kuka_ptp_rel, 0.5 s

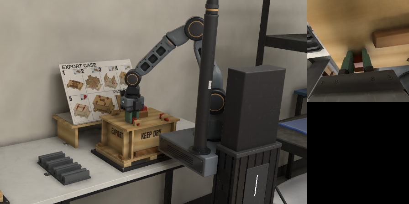R joints -52 12 126 0 42 47, 275 280 196, 0 0 -100, 9 -100 0, 23. Torso joints 548. Base. Camera -1184 1188 748, 79 -55 -26, -56 -83 5

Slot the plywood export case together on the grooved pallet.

PTP_REL {A1 -1.82, A2 -1.33, A3 1.92, A4 0.02, A5 -0.59, A6 1.81}
GRIP(0.0)
